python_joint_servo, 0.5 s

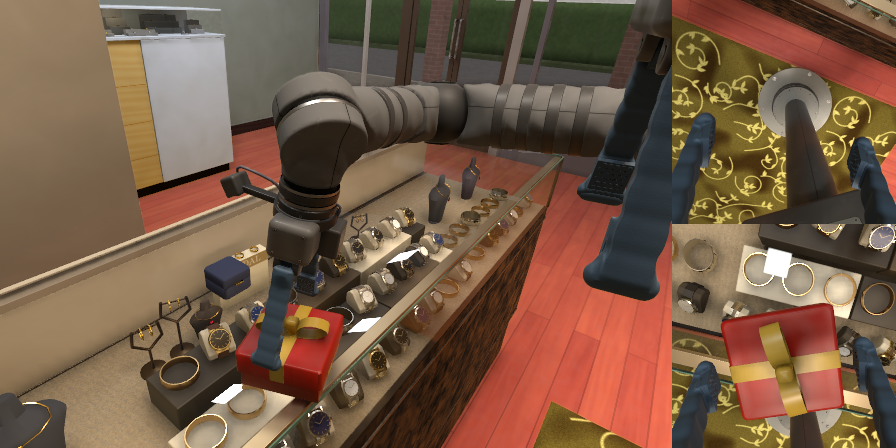R joints 82 40 -78 100 -142 118 36, 570 -198 76, 13 -4 -99, -31 -95 0, 124. L joints 125 14 -86 106 -90 112 -152, 339 -33 302, 0 0 -100, -49 -87 0, 124. Camera 545 207 426, -6 -88 -47, -100 5 4
right.servo_j([1.434, 0.699, -1.361, 1.738, -2.483, 2.058, 0.630])
right.gripper.move(0.124)
left.servo_j([2.179, 0.247, -1.506, 1.859, -1.579, 1.948, -2.645])
left.gripper.move(0.124)

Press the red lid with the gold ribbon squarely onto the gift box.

right.servo_j([1.573, 0.748, -1.349, 1.854, -2.419, 2.198, 0.626])
